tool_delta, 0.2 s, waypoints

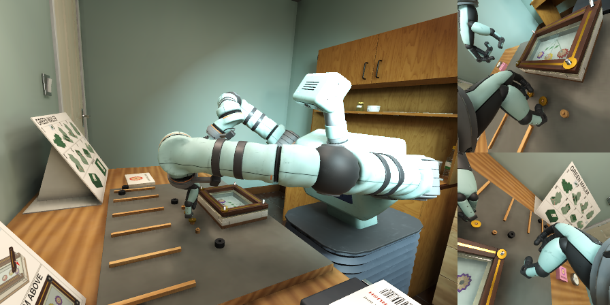R -90 195 697, 0 100 0, -100 0 -4, 17, tips 14 18 91, 14 60 92, 5 37 62. L -81 265 534, 0 100 0, -2 0 -100, 18, tips 14 -18 91, 14 -61 92, 6 -36 62. Base. Camera 1131, 1 19 98, 100 -5 0

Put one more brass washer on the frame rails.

R511502503499501504501t500500500i499500500m500500499 L500500501500500500501t500500500i500500500m500500499 B500500500
